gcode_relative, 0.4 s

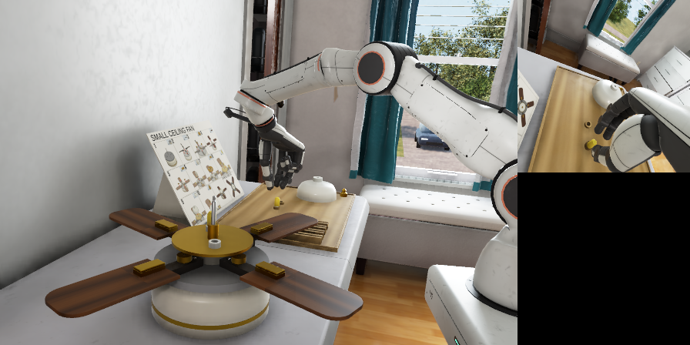R 511 -606 91, 0 1 -100, -63 -78 -1, 20, tips 21 46 176, 34 87 178, 9 87 178, -14 57 94, -30 55 85. Base. Camera 438 732 432, 9 -97 -23, -99 -10 5

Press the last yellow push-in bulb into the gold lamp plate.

G91 G1 X-0.4 Y-1.1 Z-0.6 A0.0 B0.0 C0.0 S19.6
M100 (base) 2.0 9.8 0.0
